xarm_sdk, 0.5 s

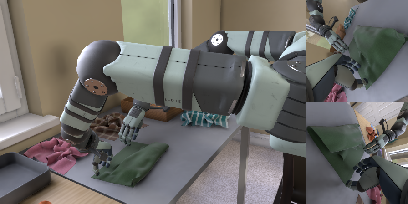R 621 -49 761, 25 8 -97, -17 99 3, 33, tips 12 16 104, 18 62 105, 3 62 105, -11 63 102. L 584 137 758, 15 -1 -99, -17 99 -4, 33, tips 12 -16 104, 18 -62 105, 3 -62 105, -11 -62 102. Base. Camera 13 657 1223, 55 -77 -33, -82 -57 -4
right.set_servo_cartesian([621.3, -48.6, 761.3, 178.0, 15.0, -170.8])
right.set_gripper_position(346)
right.move_thumb(12.4, 16.5, 104.3)
right.move_index(17.7, 61.8, 105.4)
right.move_middle(3.4, 62.0, 105.1)
right.move_ring(-10.5, 62.6, 102.4)
left.set_servo_cartesian([584.4, 137.2, 758.4, -177.8, 8.3, -170.0])
left.set_gripper_position(347)
left.move_thumb(12.2, -16.3, 104.3)
left.move_index(17.9, -61.9, 105.1)
left.move_middle(3.0, -61.8, 105.0)
left.move_ring(-10.7, -62.2, 102.2)
base.move(0.0, 0.0, 0.0)

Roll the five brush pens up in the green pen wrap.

right.set_servo_cartesian([622.4, -41.2, 758.4, 178.0, 15.0, -170.8])
right.move_thumb(12.6, 16.9, 104.5)
right.move_index(17.7, 61.9, 105.4)
right.move_ring(-10.5, 62.9, 102.4)
left.set_servo_cartesian([596.0, 136.7, 755.3, -177.7, 8.3, -170.0])
left.move_thumb(12.4, -16.0, 104.4)
left.move_index(17.9, -61.2, 105.1)
left.move_middle(3.0, -61.9, 105.0)
left.move_ring(-10.7, -62.3, 102.1)
